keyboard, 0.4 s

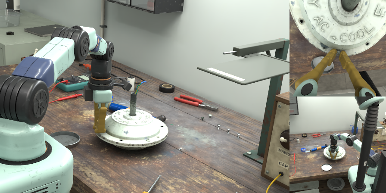R -91 538 1169, 1 100 0, 29 0 -96, 9. Camera 599, 2 35 94, 100 -7 0

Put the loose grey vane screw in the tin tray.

> d1 r4 x2
